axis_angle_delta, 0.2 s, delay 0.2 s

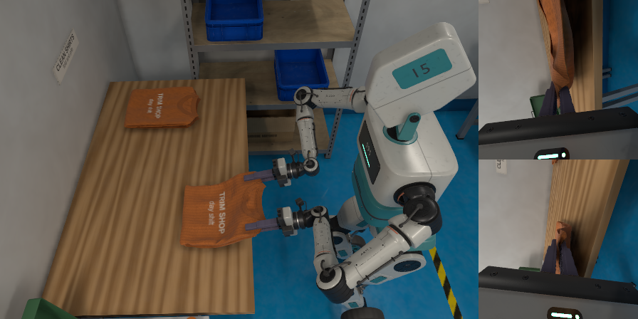R 531 -128 847, 96 1 -27, -27 0 -96, 8. L 531 95 847, 96 0 -26, -26 1 -96, 7. Base. Camera 552 798 2071, 1 -64 -76, -100 1 -2

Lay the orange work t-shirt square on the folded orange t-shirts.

right position: 1.9 0.1 4.9; rotation: 0.06 1.00 0.01 6.1; gripper: 0.0
left position: 1.9 0.0 4.9; rotation: -0.03 1.00 0.00 6.1; gripper: 0.0
base: 0.0 0.0 0.0
